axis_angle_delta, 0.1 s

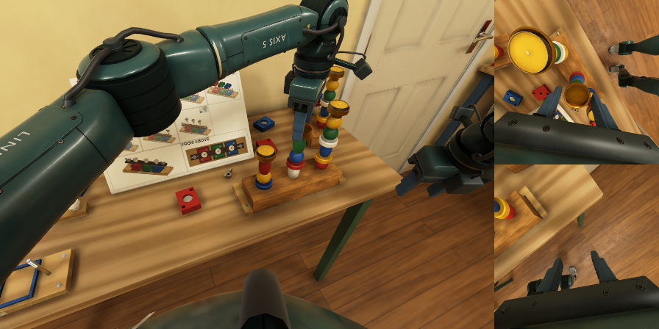R 425 -322 142, 25 0 -97, 1 -100 1, 53. L 535 -93 208, 0 -2 -100, -93 38 0, 54. Base. Camera 111 4 503, 71 4 -70, 5 -100 0

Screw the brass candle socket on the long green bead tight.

right position: 0.0 0.0 0.0
left position: 0.0 -0.1 0.0; rotation: 0.00 0.02 1.00 28.5
base: 0.0 0.0 0.0
